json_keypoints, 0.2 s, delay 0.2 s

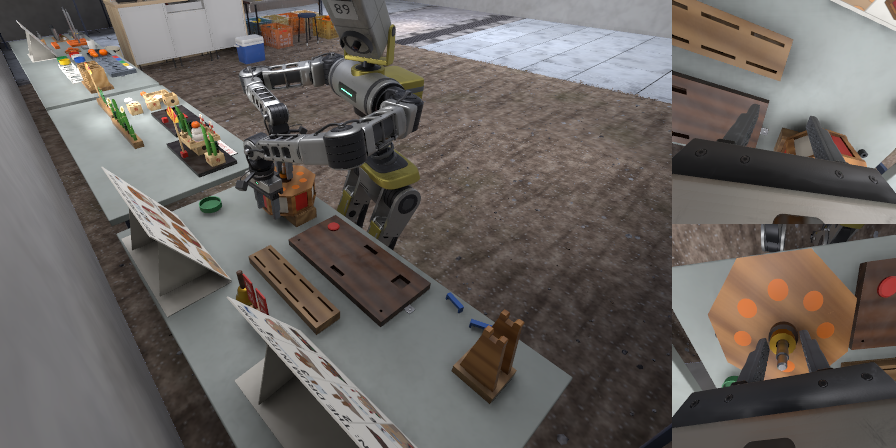R 328 -48 153, -1 0 -100, -36 93 0, 44. L 440 130 151, 0 -1 -100, 34 -94 1, 66. Base. Camera 623 1008 800, -33 -70 -63, -90 43 -1
{"right": {"points": [328.4, -47.6, 272.8, 339.1, -77.5, 152.7, 316.1, -17.7, 152.9]}, "left": {"points": [440.2, 130.6, 271.1, 455.0, 89.2, 151.4, 425.5, 170.5, 150.9]}, "base": [0.0, 0.0, 0.000]}

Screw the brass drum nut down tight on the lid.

{"right": {"points": [328.9, -47.4, 272.8, 358.5, -55.8, 152.4, 296.6, -39.6, 153.1]}, "left": {"points": [440.2, 130.5, 271.3, 455.0, 89.2, 151.5, 425.5, 170.5, 151.1]}}
